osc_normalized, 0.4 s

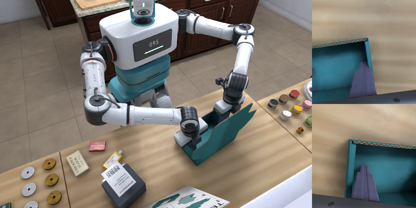R 519 -57 15, 2 22 -97, 5 97 22, 0. L 517 111 50, 1 0 -100, 2 100 0, 0. Base. Camera 802 -448 826, -54 37 -75, 58 82 -1

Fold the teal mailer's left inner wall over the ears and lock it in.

[0.000, 0.000, 0.000, 0.000, 0.000, 0.000, 1.00, -0.001, 0.000, -0.109, 0.000, 0.000, 0.000, 1.00, 0.000, 0.000, 0.000]
